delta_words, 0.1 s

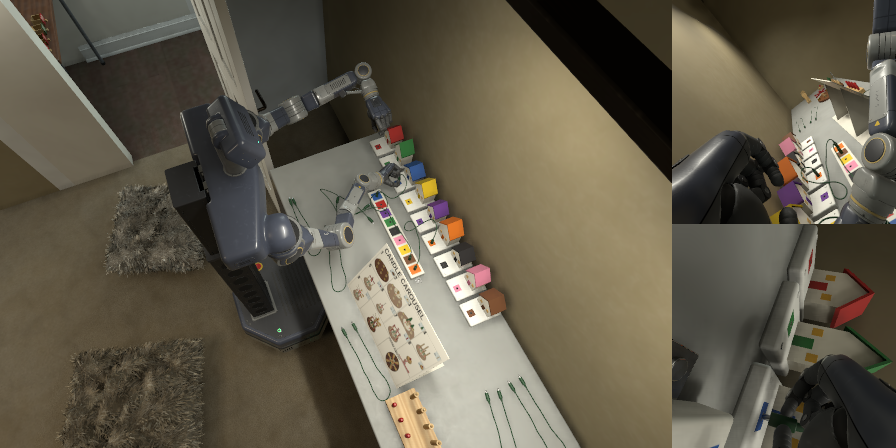R 232 1566 990, 84 54 -8, 10 0 99, 1, tips 17 34 106, 19 56 108, 7 44 65, -10 42 58, -22 41 52. L 126 1325 1048, 19 87 -47, -33 50 80, 12, tips 18 -28 106, 18 -65 107, 7 -44 75, -10 -41 66, -21 -39 59. Base. Camera 1607, -3 89 45, 100 3 0

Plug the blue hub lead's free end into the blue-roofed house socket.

R left 3 down 3 near 1 tipaway 3 tipleft 4 close 1t502507497i502493496m500501498r500500499l500501499 L right 0 open 1t500501500i500500500m500500499r500500500l500500500 B500500500
